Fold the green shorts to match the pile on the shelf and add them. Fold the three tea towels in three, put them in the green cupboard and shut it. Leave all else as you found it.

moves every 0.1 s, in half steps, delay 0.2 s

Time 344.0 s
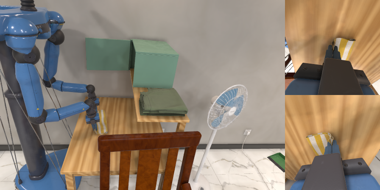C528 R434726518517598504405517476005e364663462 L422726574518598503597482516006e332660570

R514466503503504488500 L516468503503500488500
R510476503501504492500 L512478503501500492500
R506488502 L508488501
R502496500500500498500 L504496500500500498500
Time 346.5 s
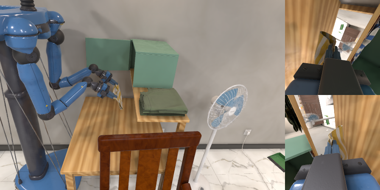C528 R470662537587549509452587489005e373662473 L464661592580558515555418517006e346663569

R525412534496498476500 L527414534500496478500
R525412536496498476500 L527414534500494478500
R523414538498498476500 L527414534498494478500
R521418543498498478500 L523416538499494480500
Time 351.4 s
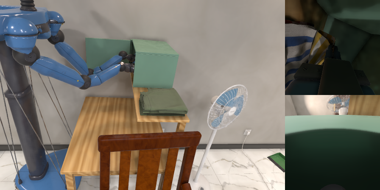C528 R530621577599512510490598482004e417628515 L525621630594526524521405523006e406645591

R480520496500502526500 L482520497500500522500
R478520496502502526500 L480520498498500520500
R477522494502502524500 L478520500500500520500
R477520494502502524500 L478522500500502522500
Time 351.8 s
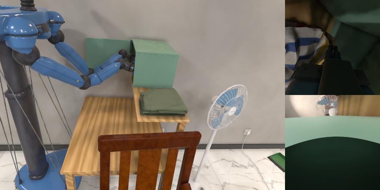C528 R527626576595529510473595483004e416628515 L522626630588540524534409524006e407644591

R475522494502502526500 L476522498498502522500
R473524492502502526500 L474524496498500522500
R471526492502502524500 L472526496498500522500
R469526492502504522500 L472528496498500520500
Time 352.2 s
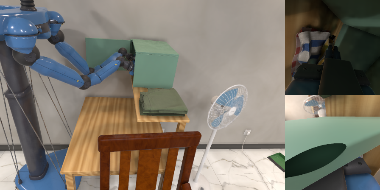C528 R522631574588547509455588485004e416628515 L517631630581554523549416525006e408643592

R471526494501504520500 L472526498499500518500
R478522496501502516500 L478522498499500514500
R486516497501502510500 L484516499499500510500
R492508497500502506500 L492508499498498506500
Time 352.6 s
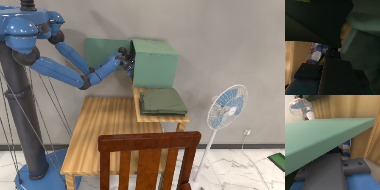C528 R515638573578562508439578487004e416629514 L510637629571567522562426526006e407644592

hold
hold
hold
hold
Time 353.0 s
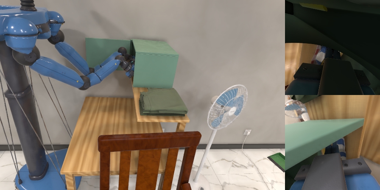C528 R513640572576565508436576488004e416629514 L509639629568570522564428527006e407644592

R494498496 L492500501
R488498495500500500512 L486500501500502500509
R486498495 L484496501
R488494497500500500520 L486492499500500500517
R486492499500500498500 L486492495502498498500
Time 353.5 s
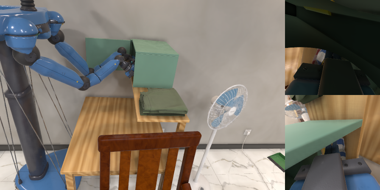C528 R512639572576565508436576488004e415630514 L507639629568570522565428527006e406644592

R486492499502500496500 L486494495502500496500
R490496499 L490496497
R494498498 L494496498
R488500499 L488500497
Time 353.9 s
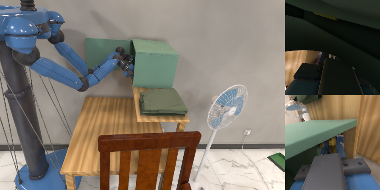C528 R509638571577563508438577488024e413632513 L504638629570568522563427526023e404646591

R478500498 L477500494
R464498495 L463498491
R451496490 L453496486500502500500
R449494486 L448494482500504500500
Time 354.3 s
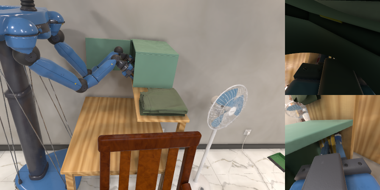C528 R506638571577563508438577488024e411634513 L501638628570568522563427526023e402647591

R450494482 L448494482500504500500
R454494479 L450494482500504500500
R458494479 L454494481500504500500
R467494482 L465496485
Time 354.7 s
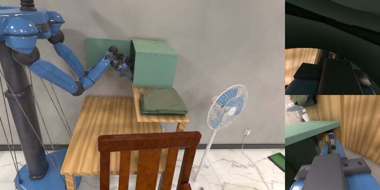C528 R494637568577563509438577488024e404641509 L489637624570568520564427524023e394652588

R477496486 L473496490500502502500
R489498493 L486498495
hold
R500500500
